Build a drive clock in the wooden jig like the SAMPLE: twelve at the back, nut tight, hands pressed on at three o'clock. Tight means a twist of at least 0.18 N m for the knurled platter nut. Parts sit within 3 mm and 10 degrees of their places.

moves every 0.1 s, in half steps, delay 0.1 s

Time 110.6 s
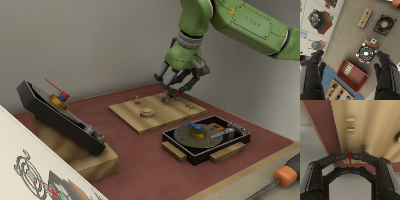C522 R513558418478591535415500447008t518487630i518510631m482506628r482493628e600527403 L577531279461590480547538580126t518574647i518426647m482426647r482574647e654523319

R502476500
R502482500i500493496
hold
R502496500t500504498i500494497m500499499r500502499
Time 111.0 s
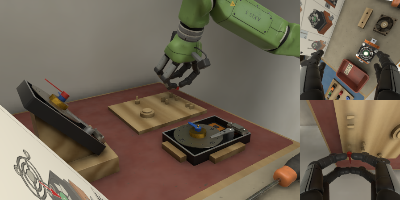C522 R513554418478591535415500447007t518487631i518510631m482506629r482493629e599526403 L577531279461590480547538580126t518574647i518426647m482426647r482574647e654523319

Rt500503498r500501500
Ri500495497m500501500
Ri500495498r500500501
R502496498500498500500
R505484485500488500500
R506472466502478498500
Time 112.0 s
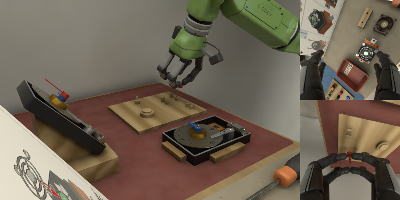C522 R514550408472591530430502429007t518487631i518510631m482507629r482492629e601525402 L577531279461590480547538580126t518574647i518426647m482426647r482574647e654523319

R507498446502460498500
R507498446502460498500t500503498i500495497m500499500r500501500
R508498444503462496500
R508498444504462499500t500504498i500494497m500498499r500502499
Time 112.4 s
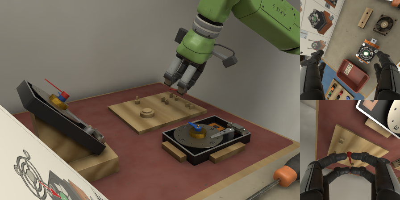C522 R515550396465591523454505412007t518487631i518510631m482507629r482492629e604526400 L577531279461590480547538580126t518574647i518426647m482426647r482574647e654523319

R508498444504460499500
R508500444502460498500e511496494 Le500502500
R505498446502460500500i500495497m500499500r500501500
R507498446502460500500
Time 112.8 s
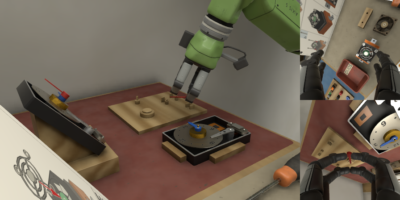C522 R516550384461591516480508402007t518487631i518510631m482506629r482493629e606526398 L577531279461590479547538580126t518574647i518426647m482426647r482574647e654523319

R507496446502460502500
R508498444504462503500t500503498i500495498
R506498444504462501500i500496498m500499500
R505498446504460501500m500500501r500500501
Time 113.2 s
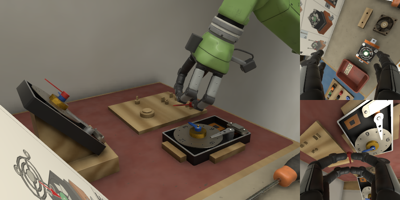C522 R516550372457590507508511401007t518487631i518510631m482507629r482493629e608526397 L577531279461590479547538580126t518574647i518426647m482426647r482574647e654524319

R507498448502460500500t500503499
R507500450502462502500t500502499
R506504454502466502500i500497499m500501500
R505508462502474500500r500499500
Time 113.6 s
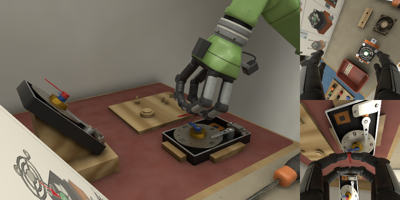C522 R517551361456590497535514407007t518487631i518510631m482507630r482492631e607526396 L577531279461590480547538580126t518574647i518426647m482426647r482574647e654524319

R504508478500484500500
R503506492
R504504501
R504502503
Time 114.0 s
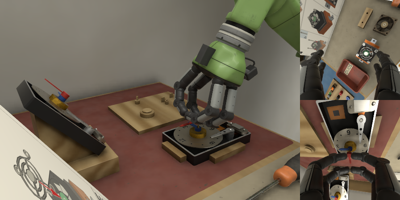C522 R517552357457590493544514411007t518487631i518510632m482508630r482491631e607526395 L577531279461590480547538580126t518574647i518426647m482426647r482574647e654524319

hold
hold
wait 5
R504500501496498497500
R506500501495498495500
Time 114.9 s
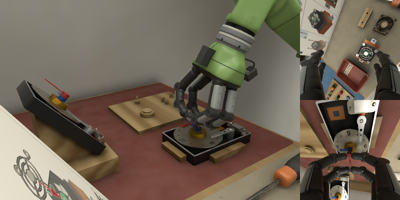C522 R517553357457590493544514411007t518487631i518510632m482508630r482491631e607527395 L577531279461590480547538580126t518574647i518426647m482426647r482574647e654524319

R504500501
R502500502498500500500
R502502502
R504504501
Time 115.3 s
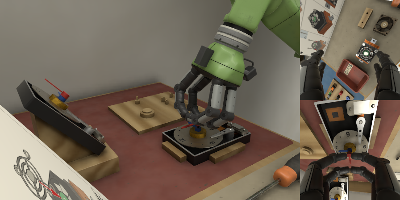C522 R518553357459591490545511411007t518487631i518510632m482508630r482491631e607527396 L577531279461590480547538580126t518574647i518426647m482426647r482574647e654524319

hold
R504502501
R502500500i500497498
hold
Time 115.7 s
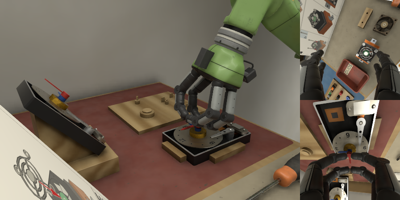C522 R518554357459590490545510411007t518487631i518510632m482508630r482491631e607527396 L577531279461590480547538580126t518574647i518426647m482426647r482574647e654524319

hold
hold
hold
Rt500501500i500498499
